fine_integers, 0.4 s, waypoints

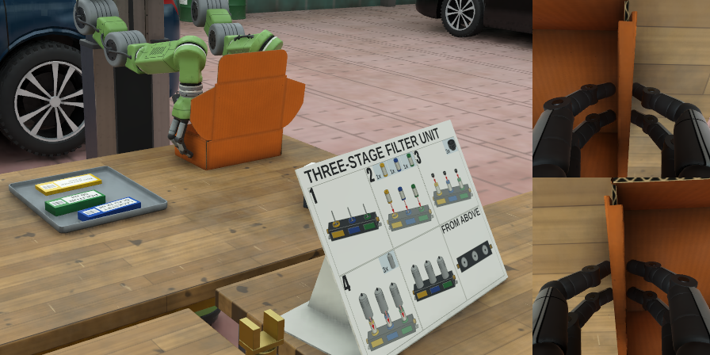R 571 -143 31, 0 0 -100, -1 100 0, 14, tips 18 -16 143, 18 14 144, -18 14 145, -18 -15 143. L 569 90 32, 0 0 -100, -1 100 0, 14, tips 19 16 144, 18 -14 143, -18 -14 144, -18 16 144. Base. Camera 2145 -1054 602, -76 56 -33, 58 81 3
57086,-14324,3143,-101,31390,74,1372,1817,-1579,14342,1842,1393,14420,-1842,1447,14471,-1842,-1484,14331,56871,8965,3195,-140,31390,66,1401,1864,1588,14425,1842,-1413,14341,-1842,-1370,14374,-1842,1590,14429,0,0,0

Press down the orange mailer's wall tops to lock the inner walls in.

57071,-14328,3172,-102,31386,71,2615,1817,-2047,14648,1842,2081,14630,-1842,2042,14622,-1842,-2044,14631,56859,8982,3214,-142,31392,72,2559,1864,2056,14582,1842,-2004,14556,-1842,-2068,14590,-1842,2045,14587,-15,-1,0
